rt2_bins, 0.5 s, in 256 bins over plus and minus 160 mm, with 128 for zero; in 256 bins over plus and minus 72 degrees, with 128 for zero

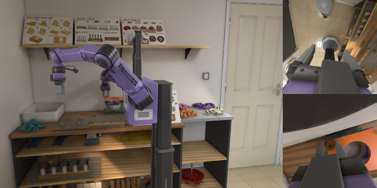R 233 -891 1016, -4 -34 -94, -99 12 0, 37. L 499 97 1208, 0 0 -100, 0 -100 0, 94. Base. Camera 273 1319 1417, -18 -97 -17, -98 18 0

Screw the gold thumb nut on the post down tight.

0 128 128 128 128 128 165 155 128 128 128 128 128 128 0 128 128 128
